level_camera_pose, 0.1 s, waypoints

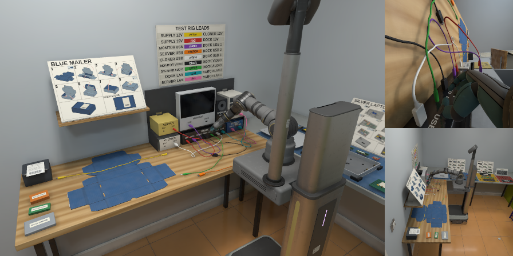R 135 700 1548, -37 82 44, -77 0 -64, 10, tips 13 23 90, 14 55 92, 5 36 62. Base. Camera 753, 0 40 92, 100 1 0
R534675637463582544423500436010t500500500i500500500m500500500 B500500500

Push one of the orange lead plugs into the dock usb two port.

R549660625464582545422500437009t501501501i500501500
